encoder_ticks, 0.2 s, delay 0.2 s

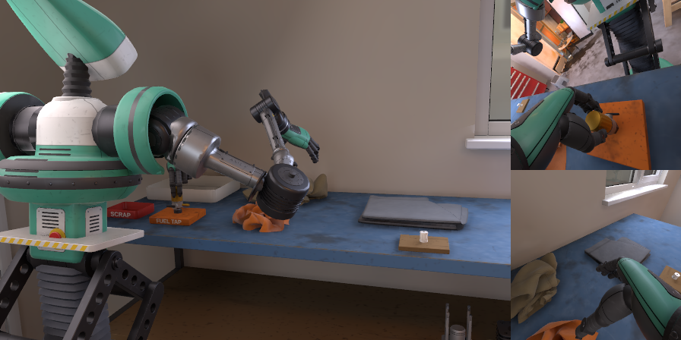R joints 20 59 5 125 35 -88 94, 524 -375 211, 50 29 -82, 50 -87 0, 96, tips 15 -12 123, 21 106 124, 4 106 125, -13 107 122, -28 104 102. L joints 98 19 -99 69 130 -87 -100, 471 7 94, 1 -2 -100, 83 56 0, 28, tips 16 -29 124, 25 -71 126, 6 -72 125, -10 -41 58, -21 -40 53. Torso joints 236. Base. Camera -859 -788 429, 92 36 -18, 36 -93 -4
2272,2725,2109,3469,2446,1049,3116,96,15,-12,123,21,106,124,4,106,125,-13,107,122,-28,104,102,3163,2260,927,2835,3532,1063,909,28,16,-29,124,25,-71,126,6,-72,125,-10,-41,58,-21,-40,53,236,0,0,2048

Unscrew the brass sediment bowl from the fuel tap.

2275,2724,2105,3467,2444,1050,3116,96,15,-12,123,21,106,124,4,106,125,-13,107,122,-28,104,102,3245,2457,838,3132,3454,1491,1472,13,17,-50,117,22,-54,122,5,-59,121,-10,-41,57,-21,-42,51,237,0,0,2048
